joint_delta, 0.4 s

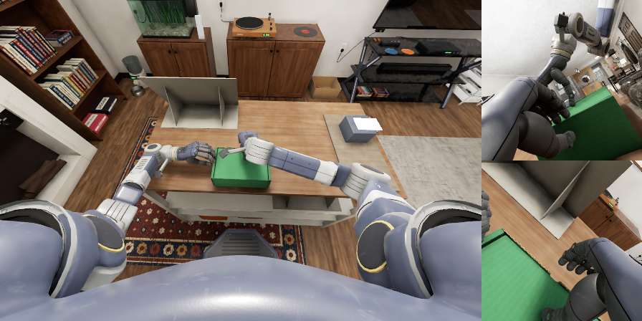R joints 30 49 -94 101 9 -73 67, 466 -12 916, 15 4 -99, 97 17 15, 66, tips 16 8 124, 22 89 126, 4 89 125, -13 90 121, -28 91 109. L joints 49 37 -66 45 127 -96 -107, 418 127 894, -8 -82 -56, -5 57 -82, 18, tips 15 -30 125, 21 -63 126, 3 -63 125, -13 -63 121, -28 -66 109. Torso joints 635. Base. Head 0 60. Camera 68 -1 1483, 52 0 -86, 0 -100 0

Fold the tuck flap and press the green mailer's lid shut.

R501500498503495498502501t500498500i500500500m501499500r500500500l500500500 L544514481557494507564492i501501500m501515493r502513495l500500500 B500500500 E501500
